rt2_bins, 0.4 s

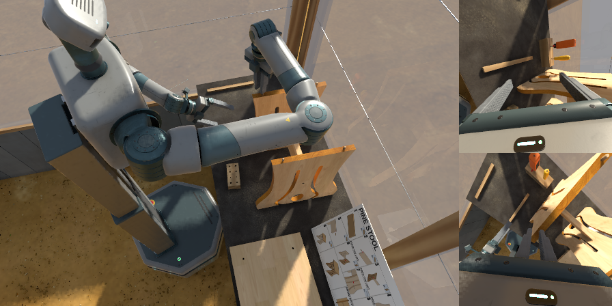R 555 -29 1184, 1 0 -100, 17 -99 1, 19. L 448 112 913, 74 -27 -61, 58 -21 79, 128. Base. Camera 79 -661 2099, 22 43 -88, 85 -52 -5

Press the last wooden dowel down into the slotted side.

0 128 129 124 128 128 128 217 128 128 128 128 128 128 0 128 128 128
